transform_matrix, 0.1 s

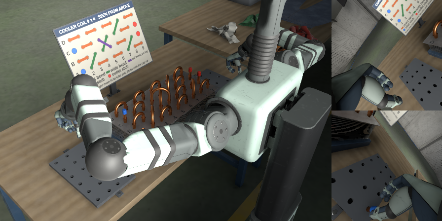R 397 -492 949, -12 1 -99, 99 1 -12, 23, tips 12 -1 104, 17 35 97, 4 34 94, -8 28 56. L 468 378 1115, -1 1 -100, -100 1 1, 18, tips 13 -4 104, 16 -35 98, 4 -35 94, -8 -27 57. Base. Camera -284 782 1838, 51 -59 -63, -75 -66 0
right matrix: -0.014 0.993 -0.116 0.397 1.000 0.015 0.006 -0.492 0.008 -0.115 -0.993 0.949; gripper: 0.023; thumb: 0.012 -0.001 0.104; index: 0.017 0.035 0.097; middle: 0.004 0.034 0.094; ring: -0.008 0.028 0.056
left matrix: -0.012 -1.000 -0.009 0.468 -1.000 0.012 0.007 0.378 -0.007 0.009 -1.000 1.115; gripper: 0.018; thumb: 0.013 -0.004 0.104; index: 0.016 -0.035 0.098; middle: 0.004 -0.035 0.094; ring: -0.008 -0.027 0.057
base: 0.000 0.000 0.000

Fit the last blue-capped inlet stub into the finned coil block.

right matrix: 0.004 0.994 -0.111 0.395 1.000 -0.003 0.002 -0.506 0.002 -0.111 -0.994 0.931; thumb: 0.012 -0.002 0.104; index: 0.017 0.034 0.098; ring: -0.008 0.027 0.057
left matrix: -0.011 -1.000 -0.010 0.468 -1.000 0.011 0.006 0.378 -0.006 0.010 -1.000 1.115; thumb: 0.012 -0.005 0.104
